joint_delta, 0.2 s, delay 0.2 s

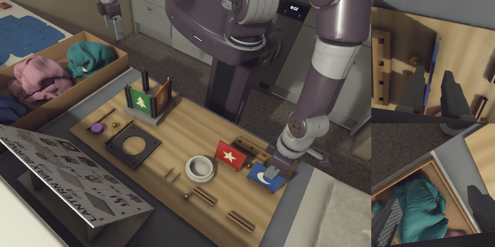R joints 21 22 23 127 0 9 -21, 313 -288 206, 0 0 -100, 0 100 0, 94. L joints 70 31 44 90 0 16 -140, 177 515 122, 0 -1 -100, 94 34 -1, 26. Torso joints 812. Base. Camera 595 617 720, -39 -50 -78, -83 56 6

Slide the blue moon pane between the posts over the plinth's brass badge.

L500527508483502481498500 B500500500
